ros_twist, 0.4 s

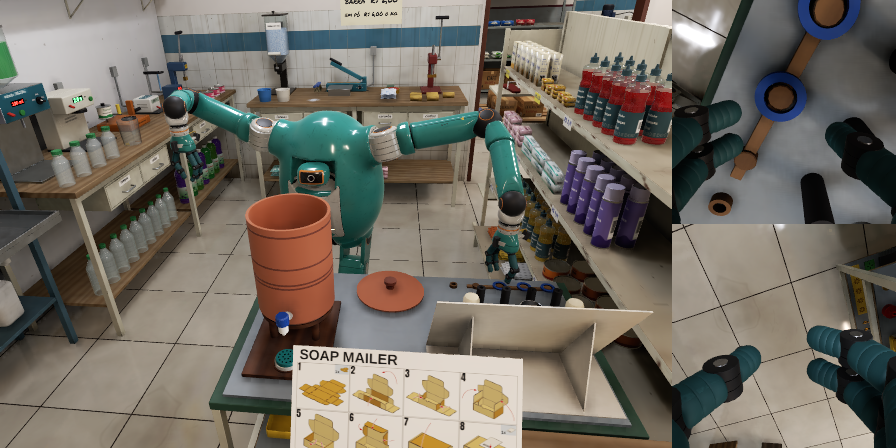R 291 -394 1110, 0 0 -100, 2 100 0, 28, tips 0 -23 145, 12 22 146, -12 22 147. L 202 651 872, 1 0 -100, 77 63 1, 51, tips 0 35 146, 12 -34 147, -12 -34 147. Base. Camera 1433 622 1666, -81 -34 -47, -36 93 -4

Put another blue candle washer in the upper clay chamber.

right_twist: {linear: {x: 0.000, y: 0.000, z: 0.000}, angular: {x: 0.00, y: 0.00, z: 0.00}}
right_gripper: {position: 0.028}
right_thumb: {thumb_x: 0.000, thumb_y: 0.000, thumb_z: 0.000}
right_index: {index_x: 0.000, index_y: 0.000, index_z: 0.000}
right_middle: {middle_x: 0.000, middle_y: 0.000, middle_z: 0.000}
left_twist: {linear: {x: -0.012, y: 0.009, z: -0.097}, angular: {x: -0.01, y: 0.02, z: 0.00}}
left_gripper: {position: 0.053}
left_thumb: {thumb_x: 0.000, thumb_y: 0.000, thumb_z: 0.000}
left_index: {index_x: 0.000, index_y: 0.000, index_z: 0.000}
left_middle: {middle_x: 0.000, middle_y: 0.000, middle_z: 0.000}
cmd_vel: {linear: {x: 0.000, y: 0.000}, angular: {z: 0.000}}
